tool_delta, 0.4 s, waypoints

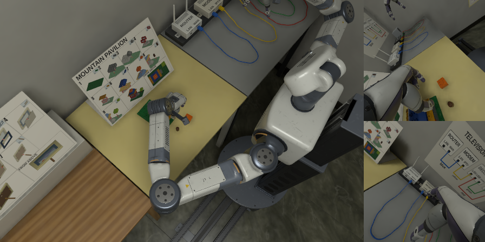R 337 996 960, 0 100 0, -83 0 56, 96, tips 15 -12 123, 21 106 124, 4 106 125, -13 107 122, -28 104 102. L -10 1149 528, -1 100 0, -54 0 -84, 35, tips 15 -12 124, 15 -80 126, 6 -43 74, -10 -40 66, -21 -39 60. Base. Camera 1252, 0 92 39, 100 0 0

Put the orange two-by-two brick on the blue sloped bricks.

R500500500 L535474549501501495487t501490499i501512499m500500498r500500498l500500498
